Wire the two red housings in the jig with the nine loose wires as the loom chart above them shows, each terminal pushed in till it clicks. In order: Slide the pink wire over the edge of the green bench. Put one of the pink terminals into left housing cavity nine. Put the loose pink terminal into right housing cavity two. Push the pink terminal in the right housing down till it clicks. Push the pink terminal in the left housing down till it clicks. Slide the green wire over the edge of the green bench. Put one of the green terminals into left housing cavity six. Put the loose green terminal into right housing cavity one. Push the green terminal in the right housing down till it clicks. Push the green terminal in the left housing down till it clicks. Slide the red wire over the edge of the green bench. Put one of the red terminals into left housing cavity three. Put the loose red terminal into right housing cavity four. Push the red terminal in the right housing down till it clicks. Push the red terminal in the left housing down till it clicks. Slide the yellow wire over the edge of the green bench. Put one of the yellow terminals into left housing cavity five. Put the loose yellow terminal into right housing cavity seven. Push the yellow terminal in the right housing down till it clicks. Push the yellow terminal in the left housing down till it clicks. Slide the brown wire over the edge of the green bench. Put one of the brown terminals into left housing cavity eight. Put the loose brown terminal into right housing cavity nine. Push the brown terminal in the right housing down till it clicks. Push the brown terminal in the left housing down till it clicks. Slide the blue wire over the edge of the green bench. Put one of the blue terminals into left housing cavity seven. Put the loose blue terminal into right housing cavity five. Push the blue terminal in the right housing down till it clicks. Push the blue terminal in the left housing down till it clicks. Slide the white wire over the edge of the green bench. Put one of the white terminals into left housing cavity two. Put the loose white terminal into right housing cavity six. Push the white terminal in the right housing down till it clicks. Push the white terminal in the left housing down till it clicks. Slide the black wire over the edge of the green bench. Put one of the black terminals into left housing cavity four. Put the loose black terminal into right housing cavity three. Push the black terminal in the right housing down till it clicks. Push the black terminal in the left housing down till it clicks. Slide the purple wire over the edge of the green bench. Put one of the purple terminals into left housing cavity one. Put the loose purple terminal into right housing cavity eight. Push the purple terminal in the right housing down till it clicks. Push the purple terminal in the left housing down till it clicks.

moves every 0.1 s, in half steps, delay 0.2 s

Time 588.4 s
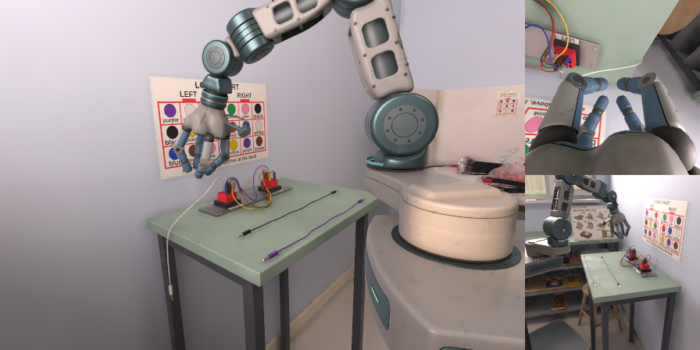C512 R455532419468592523407473476028t500477657i524500658m500524658r477500657e540445390

R452532445506566504500
R452536450505568502500
R455540453505568502500
R456550456505566502500
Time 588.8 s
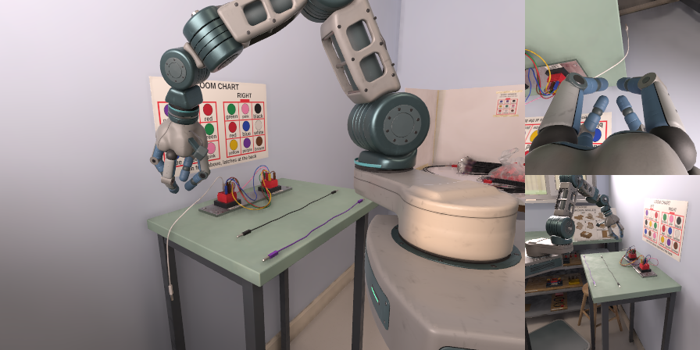C512 R446538407480589540408469522028t500477657i524500658m500524658r477500657e519450380

R458560460507566502500
R462574467506564500500
R468586476506560500500
R477592489504552500500
